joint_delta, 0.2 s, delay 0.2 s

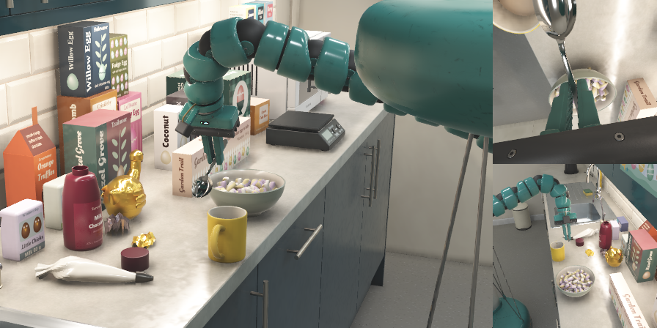R joints -21 36 -19 1 -13 -37 -85, 639 248 184, 29 -27 -92, 67 74 -1, 8. Torso joints 687. Camera -813 869 642, 86 -41 -29, -43 -90 2

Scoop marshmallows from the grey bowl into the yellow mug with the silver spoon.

R519500502489338505476492
